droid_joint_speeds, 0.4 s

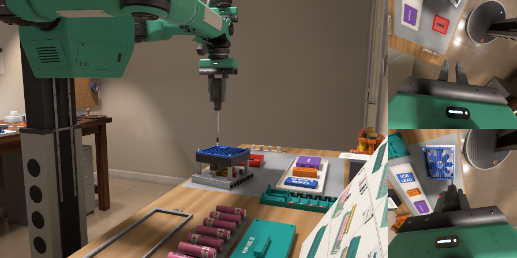R joints 87 2 -95 93 -93 85 1, 485 125 246, -1 0 -100, -100 -1 1, 29. L joints 95 73 -70 127 107 -108 -16, 415 341 442, 0 -1 -100, -96 -27 0, 18. Torso joints 793. Base. Camera 877 -852 309, -43 89 -15, 90 44 -1

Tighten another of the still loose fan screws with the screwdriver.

[0.03, 0.00, -0.03, 0.00, 0.02, -0.03, -2.23, 1.00, 0.00, 0.00, 0.00, 0.00, 0.00, 0.00, 0.00, 0.84, 0.000, 0.000, 0.000, 0.000]
